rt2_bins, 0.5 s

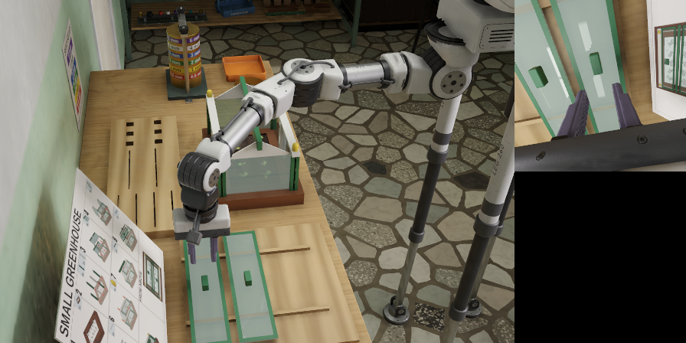R 854 287 82, 0 0 -100, 100 -1 0, 32. Base. Camera 906 1211 1013, -14 -78 -61, -99 17 1

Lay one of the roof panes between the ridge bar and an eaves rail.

0 128 147 108 128 128 128 180 128 128 128
